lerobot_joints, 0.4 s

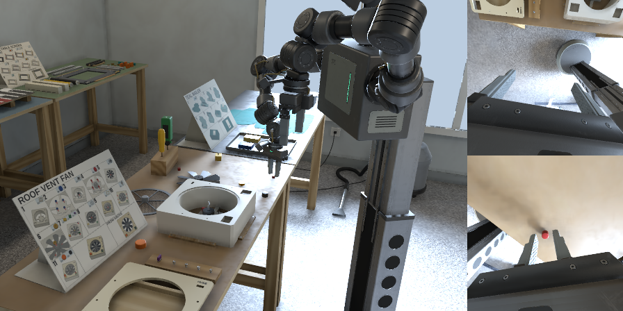R joints 59 63 -123 126 -41 -44 -73, 222 -372 26, 0 0 -100, 49 -87 0, 30. L joints 142 46 -121 130 -75 31 -49, 399 316 456, 0 0 -100, -61 -79 0, 110. Torso joints 929. Base. Camera 807 1464 878, -20 -91 -38, -98 20 3
{"right_j1.pos": 59.2, "right_j2.pos": 62.9, "right_j3.pos": -123.0, "right_j4.pos": 125.9, "right_j5.pos": -40.7, "right_j6.pos": -43.6, "right_j7.pos": -72.7, "right_grip.pos": 27, "left_j1.pos": 142.2, "left_j2.pos": 46.1, "left_j3.pos": -121.5, "left_j4.pos": 130.1, "left_j5.pos": -74.7, "left_j6.pos": 31.5, "left_j7.pos": -49.4, "left_grip.pos": 100, "t1.pos": 929.5, "forward.pos": 0.0, "left.pos": 0.0, "turn_left.pos": 0.0}

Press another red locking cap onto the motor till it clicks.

{"right_j1.pos": 57.5, "right_j2.pos": 62.4, "right_j3.pos": -122.8, "right_j4.pos": 124.1, "right_j5.pos": -38.4, "right_j6.pos": -43.5, "right_j7.pos": -74.7, "right_grip.pos": 27, "left_j1.pos": 142.1, "left_j2.pos": 46.2, "left_j3.pos": -121.5, "left_j4.pos": 130.1, "left_j5.pos": -74.7, "left_j6.pos": 31.5, "left_j7.pos": -49.4, "left_grip.pos": 100, "t1.pos": 929.5, "forward.pos": -0.1, "left.pos": 0.0, "turn_left.pos": 0.0}
